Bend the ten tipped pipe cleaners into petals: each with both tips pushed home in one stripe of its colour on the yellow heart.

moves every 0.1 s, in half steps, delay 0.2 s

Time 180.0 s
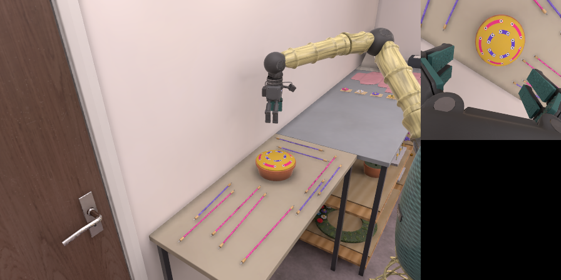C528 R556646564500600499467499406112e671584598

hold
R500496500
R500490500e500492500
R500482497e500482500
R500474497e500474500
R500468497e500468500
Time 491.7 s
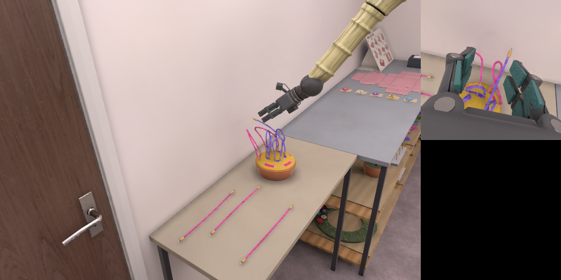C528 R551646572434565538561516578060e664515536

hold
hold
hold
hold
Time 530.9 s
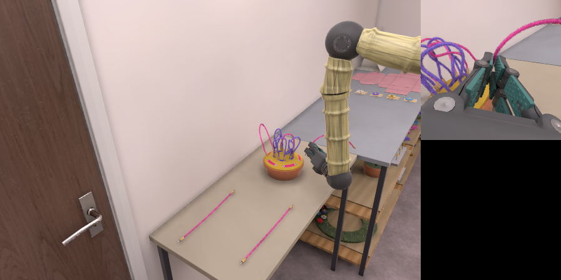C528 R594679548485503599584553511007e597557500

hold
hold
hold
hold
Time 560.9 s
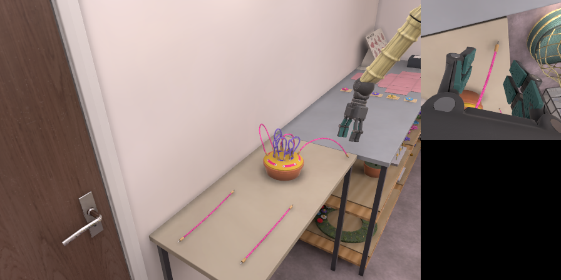C528 R646685580474594477538488408060e709528551

hold
hold
hold
hold
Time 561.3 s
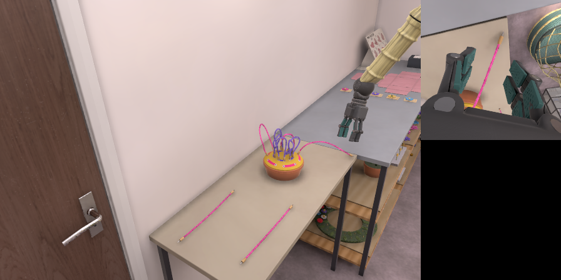C528 R646685580474594477538488408060e709528551

hold
hold
hold
hold
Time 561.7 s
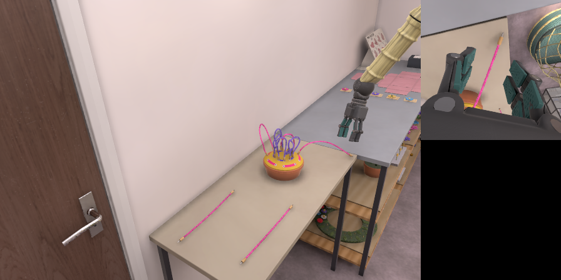C528 R646685580474594477538488408060e709528551

hold
hold
hold
hold
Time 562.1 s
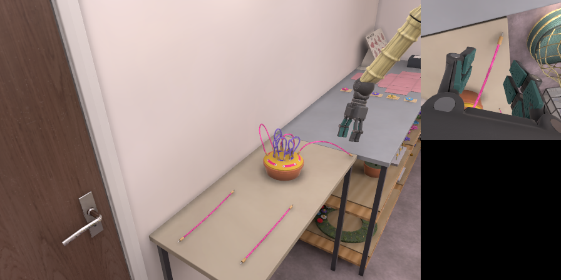C528 R646685580474594477538488408060e709528551

hold
hold
hold
hold
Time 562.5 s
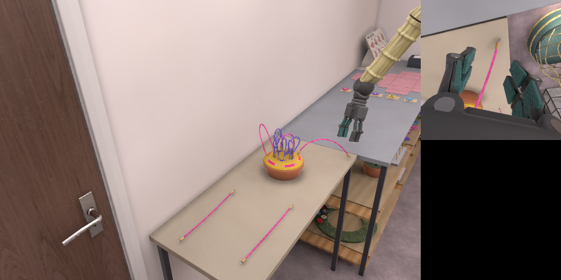C528 R646685580474594477538488408060e709528551

hold
hold
hold
hold
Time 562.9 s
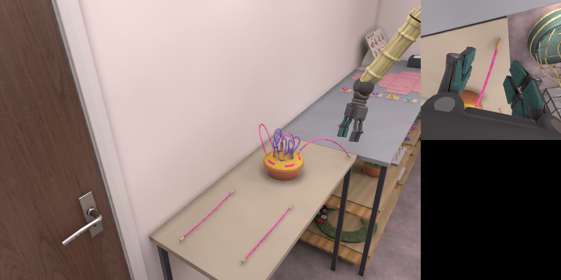C528 R646685580474594477538488408060e709528551

hold
hold
hold
R484500487516516498500
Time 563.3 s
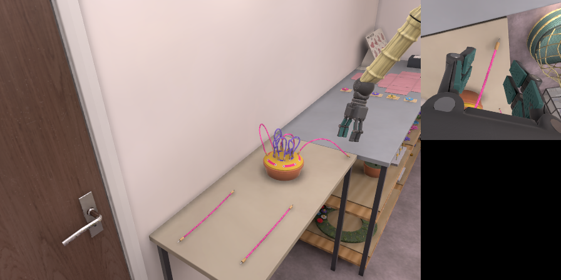C528 R646685580474594477538488408060e709528551

R471500478530532498500
R464496468538538498500
R463494464542542497500
R460496467542544497500e347460448
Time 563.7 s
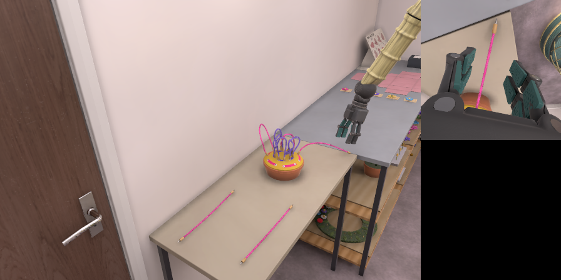C528 R641685576473596500519505402060e696519546

R460500469542544497488e352484451
R470510479537536497500e378510465
R482526496527526498481e404528481
R487534507516516498500e438536495
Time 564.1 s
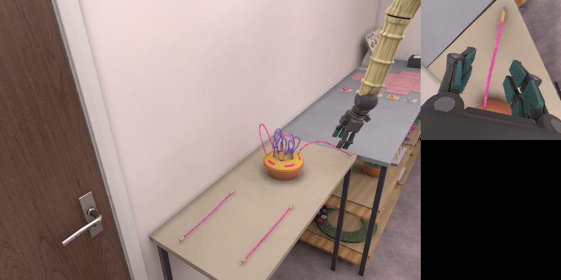C528 R633685570481591537489535407047e665515536

R490530510e470532505
R492516506e492520509
R497504500e500508506
Re501502501
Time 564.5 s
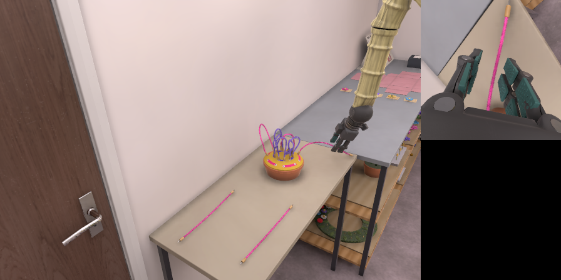C528 R631691572485588544483542411040e656521536

hold
hold
hold
hold
